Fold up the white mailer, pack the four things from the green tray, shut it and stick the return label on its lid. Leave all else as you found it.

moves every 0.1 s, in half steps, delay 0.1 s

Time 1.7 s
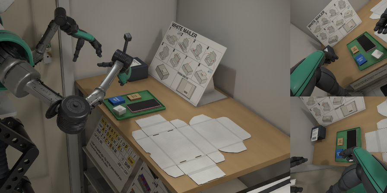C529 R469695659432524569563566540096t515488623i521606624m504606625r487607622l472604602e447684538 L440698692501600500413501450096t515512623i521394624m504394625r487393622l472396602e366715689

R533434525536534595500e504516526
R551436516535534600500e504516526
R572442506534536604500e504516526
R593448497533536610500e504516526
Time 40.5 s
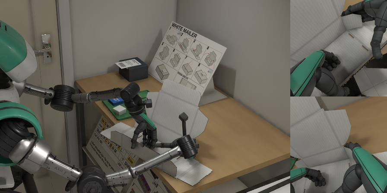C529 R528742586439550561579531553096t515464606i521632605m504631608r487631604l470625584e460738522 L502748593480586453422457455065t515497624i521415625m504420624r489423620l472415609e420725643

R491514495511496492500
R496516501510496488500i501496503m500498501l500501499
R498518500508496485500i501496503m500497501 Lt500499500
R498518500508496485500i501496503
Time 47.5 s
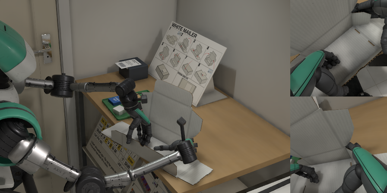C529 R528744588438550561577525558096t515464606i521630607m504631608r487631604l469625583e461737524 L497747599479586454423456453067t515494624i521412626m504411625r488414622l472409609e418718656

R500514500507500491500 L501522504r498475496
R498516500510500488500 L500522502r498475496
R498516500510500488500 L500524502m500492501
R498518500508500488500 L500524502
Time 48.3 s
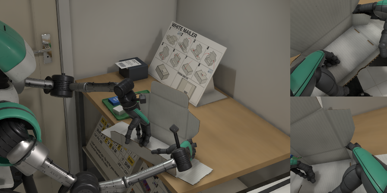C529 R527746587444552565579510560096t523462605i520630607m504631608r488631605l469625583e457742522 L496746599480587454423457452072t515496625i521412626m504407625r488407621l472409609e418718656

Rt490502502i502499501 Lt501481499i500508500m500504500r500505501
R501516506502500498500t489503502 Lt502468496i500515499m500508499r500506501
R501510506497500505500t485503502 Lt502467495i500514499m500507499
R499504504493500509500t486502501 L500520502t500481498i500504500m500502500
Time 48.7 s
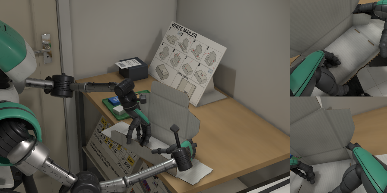C529 R527746588444552565579511560096t523463606i521630607m504631608r488631605l469625583e457741522 L496747599480587454423457453058t516489624i521420625m504411625r488412621l472412610e418718656

Rt485501500i501500501 L505518505t499496500i500495501m500497501
R498508502t488500498 L505516507t499494499i500502500m500506500r499503500l500504500
R498512500505498495500t489499498r500500499 Lt499496500i500503500m500506500r499508500l500510500
R498516500507498493500 Lt499497500i500502500m500504500r499508500l500510499
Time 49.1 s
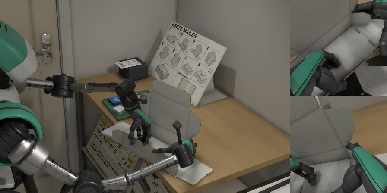C529 R527745588442551563579517559096t515466608i521631607m504631608r488631605l469625583e458740523 L497747600479586454423456453046t516480624i521423626m504416625r489417621l472413610e418718656

R496518501509500492500t490499498i501498501 Lt499499500i500498500
R496516501509500490500t495500499 Lt499499500i500501500m500501501r499505501l500505500
R496516501507498491500 Lt499514501i500487500m500491501r500488501l500495501
R498514500507498493500i500499500r500500501 Lt500508500i500495500m500499501r500494500l500494500
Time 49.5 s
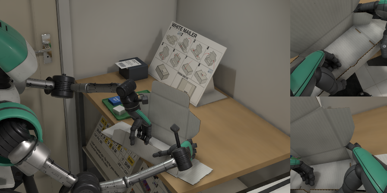C529 R527747588445552565580509560096t508464605i522630607m504631608r488631604l469625583e456743522 L497748600479586453424455453039t515478624i521426625m504422625r487426622l472425609e418719656

Rt500500501 Lt500511500i500492500m500493501r500491500l501491500
Rt501500501 Lt500508500i500494500m500489501r500487500l500489499
R498510502t503501501 Li500493500m499487501r500485500
Rt503501500r500499500 Lm499486501r500483500
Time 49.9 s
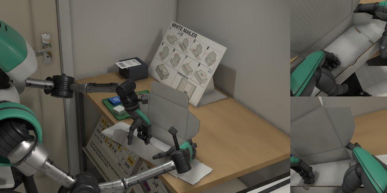C529 R527748588446552566580506560096t509463606i522629607m504631608r488631604l469625583e455743522 L497748600479585453424455454058t515491624i521416626m504420625r488422621l473413610e418719656

Rt502501500 Lm499486501r499482500
Rt501501500i499500500 Lr499482500
Lm500487501r499482499
R502504502500500500500 L502504502500500500500m500487500r499482499
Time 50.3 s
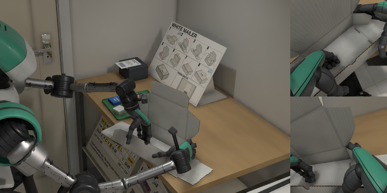C529 R527747588446552566579506560096t514464606i521630607m504631608r488630604l469625583e455743522 L496747599479586453424455453067t515495625i521412626m504414625r488416621l472409609e418718656

L502506502r499482499
Rt500501500i501500500 Lm500491500r499486499
Rr500501500 Lm500494500
Lr499489500
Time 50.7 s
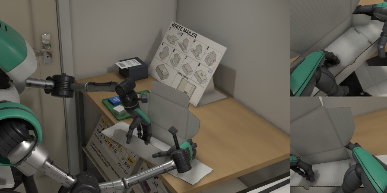C529 R527747587446553566579507560096t514464606i521630606m504631608r488631604l469625583e456743522 L496746599479586454423456453070t515495625i521412626m504407625r488408621l472409609e418718656

Rt500500501 L503514504m500496501r498490500
R501508504504500499500i500500501 L501520508496500503500m500498501
R501508504506500499500 L502522510494500503500r498490500
R499508504 Lm500499500r498490500
Ri501499501r500499501
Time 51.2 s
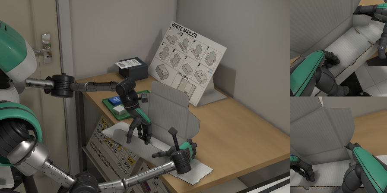C529 R527747588446551567580505560096t515464606i521631607m504631608r488631604l469625583e455743522 L497746600479586453423456453070t515495625i521412626m504408626r488410622l472409609e418718656

Rt499500500 L499522504m499499500
L499522504497500505500r497488499
Lm499499500
Rt499500499i501498500
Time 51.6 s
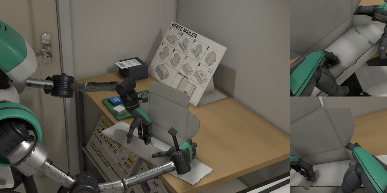C529 R527747588446551567580505560096t516464606i521631607m504631608r488631605l469625583e455743522 L497746600479586453423456454069t515495625i521412626m504410625r488412622l472409609e418718656

L496514503m499499501r496487499
Rr500500499 L496500501m499500501
L494490501
Rt498501501 L494492499m500502500
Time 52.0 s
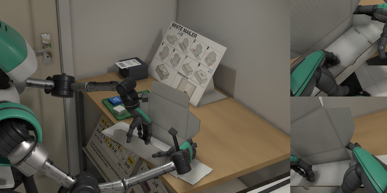C529 R527748588446551567579505560096t516463605i521629607m504631608r488630605l469625583e455743522 L497746600478585453424454454069t515495625i521412626m503409626r486406621l472409609e418718656

L493504495r499496500
Ri500500501 L495520495r500501501
R498504502500500502500t498501500 L496530499r501503501
R501500504495500507500i500500501 L495530497r501504501
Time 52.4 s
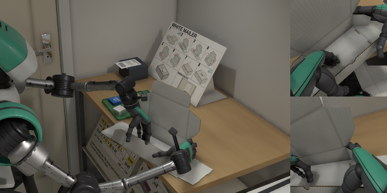C529 R527747588446551567580505560096t515463606i521630607m504631608r488631604l469625583e455743522 L496745600479586453424455453068t515495625i521412626m504411626r485402620l472409609e418718656

R501496504492500512500 Lr500505502
R501492504490500516500 L495524493r500506502
R501492504490500514500 Lr500506502
R502494502r500501501 Lr499504502
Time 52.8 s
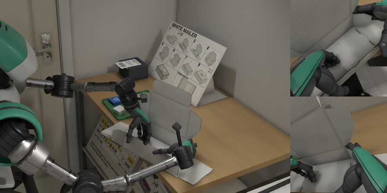C529 R527746588441550563579517559096t514463605i521630607m504631608r488631604l469625583e458741523 L496746600479586454423457453068t515495625i521412626m504411626r488409621l472409609e418718656

Rt500500501 Lr499502502
R500502500500498500500
R500502500
Rt501500500r500499500 Lr499499502
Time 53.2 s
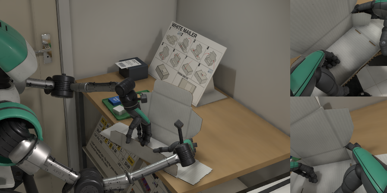C529 R527745588440550562578519560096t514463606i521630607m504631608r488632605l469625583e459739523 L496747600479586454423456453069t515496625i521412626m504411626r488413622l472409609e418718656

Ri500500499 Lt500503500i500496500m501496500r499494501l500497499
R498502498 L491516495t500505500i500495500m501493500r499491501l500496498
R496502499500498500500 L489516496495498505500t500505499m501493499r498489501
R496502499500496500500 L491516495495496505500t500503499m500494499r498489500
